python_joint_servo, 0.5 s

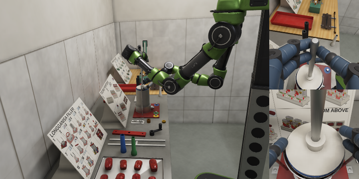R joints -1 4 103 56 -75 43, 647 -87 1007, 83 28 -49, 37 -92 11, 80, tips 0 -49 145, 12 45 147, -12 51 146. L joints -10 36 87 75 -110 50, 649 -81 1190, 36 -78 -51, -91 -42 0, 4, tips 0 11 145, 12 -10 146, -12 -10 146. Torso joints 687. Base. Camera -4 1304 1567, 43 -83 -36, -90 -44 -5
right.servo_j([-0.017, 0.079, 1.797, 0.973, -1.306, 0.757])
right.gripper.move(0.080)
right.move_thumb(0.000, -0.049, 0.145)
right.move_index(0.012, 0.045, 0.147)
right.move_middle(-0.012, 0.051, 0.146)
left.servo_j([-0.175, 0.629, 1.526, 1.315, -1.920, 0.867])
left.gripper.move(0.004)
left.move_thumb(0.000, 0.011, 0.145)
left.move_index(0.012, -0.010, 0.146)
left.move_middle(-0.012, -0.010, 0.146)
torso.move(0.687)
base.move(0.000, 0.000, 0.000)

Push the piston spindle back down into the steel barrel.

right.servo_j([-0.018, 0.078, 1.796, 0.972, -1.305, 0.756])
right.gripper.move(0.101)
right.move_thumb(0.000, -0.060, 0.145)
right.move_index(0.012, 0.058, 0.147)
right.move_middle(-0.012, 0.058, 0.147)
left.servo_j([-0.175, 0.626, 1.528, 1.314, -1.919, 0.867])
left.gripper.move(0.000)
left.move_thumb(0.000, -0.010, 0.133)
left.move_index(0.012, 0.007, 0.138)
left.move_middle(-0.012, 0.006, 0.138)
